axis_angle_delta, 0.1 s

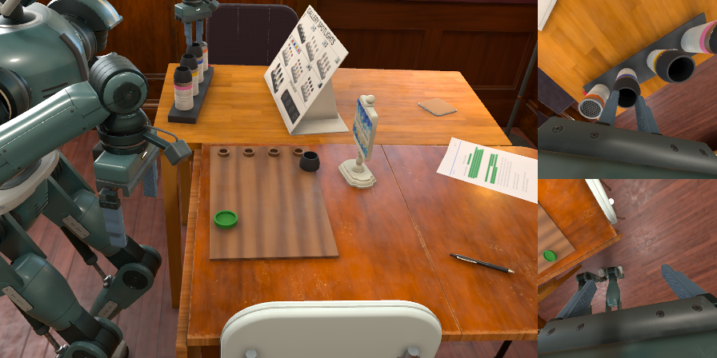R 399 -330 319, 1 0 -100, 0 -100 0, 110. L 153 704 173, 0 1 -100, -59 -81 0, 28. Base. Camera 693 -911 838, -13 80 -58, 98 20 5

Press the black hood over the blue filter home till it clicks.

right position: 0.0 0.0 0.0
left position: 2.7 -2.1 1.4; rotation: -0.09 0.06 0.99 1.3; gripper: 6.5
base: 0.0 0.0 0.0
